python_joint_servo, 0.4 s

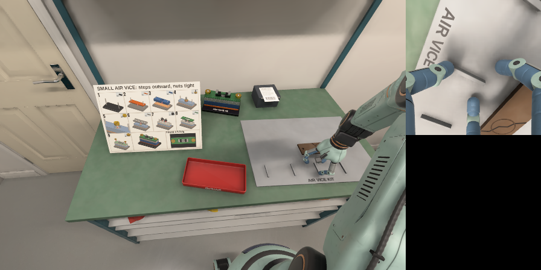R joints 39 39 106 4 33 -41, 365 -310 26, -3 1 -100, 100 -4 -3, 58, tips 0 -35 146, 33 19 146, -33 19 146. Torso joints 315. Base. Head -5 52. Camera 42 204 700, 61 -5 -79, -9 -100 0
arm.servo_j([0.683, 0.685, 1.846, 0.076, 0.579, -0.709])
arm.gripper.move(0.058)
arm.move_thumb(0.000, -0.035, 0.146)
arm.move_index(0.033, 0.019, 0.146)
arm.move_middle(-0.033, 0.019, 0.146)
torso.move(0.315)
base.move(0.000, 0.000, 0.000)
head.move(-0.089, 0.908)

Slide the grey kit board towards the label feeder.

arm.servo_j([0.681, 0.665, 1.846, 0.094, 0.581, -0.722])
arm.gripper.move(0.049)
arm.move_thumb(0.000, -0.021, 0.143)
